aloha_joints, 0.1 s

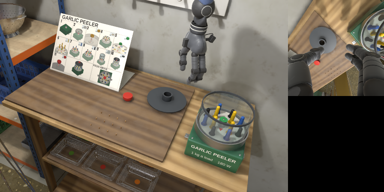R joints 97 35 -120 88 -64 7 -101, 837 -265 229, -1 1 -100, -42 -91 0, 66, tips 0 -48 177, 15 40 178, -15 40 178. Torso joints 920. Camera 114 -702 752, 57 53 -63, 72 -69 7
[1.701, 0.609, -2.093, 1.544, -1.125, 0.119, -1.770, 0.43, 0.000, -0.048, 0.177, 0.015, 0.040, 0.178, -0.015, 0.040, 0.178, 0.920]

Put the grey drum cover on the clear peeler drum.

[1.691, 0.571, -2.105, 1.529, -1.101, 0.120, -1.744, 0.38, 0.000, -0.042, 0.176, 0.015, 0.034, 0.177, -0.015, 0.033, 0.177, 0.916]
